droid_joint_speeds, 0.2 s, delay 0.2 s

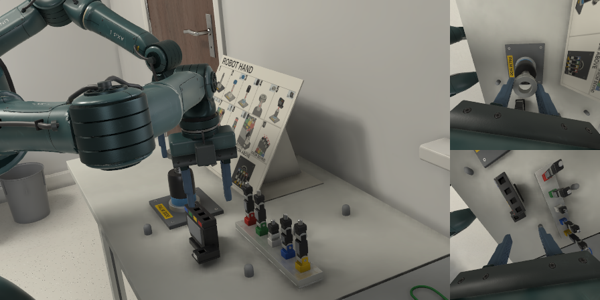R joints 111 73 -113 120 -87 84 -20, 380 -322 147, 1 0 -100, 91 -42 1, 56. L joints 116 -7 -125 76 -51 64 132, 453 -74 149, 0 0 -100, 91 -41 0, 45. Torso joints 317. Base. Camera -57 -1090 567, 50 79 -36, 82 -56 -10

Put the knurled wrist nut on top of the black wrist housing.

[0.00, 0.00, 0.00, 0.00, 0.00, 0.00, 0.00, 0.49, -0.09, -0.04, -0.06, -0.01, -0.05, -0.09, 0.02, 0.68, 0.000, 0.000, 0.000, 0.00]
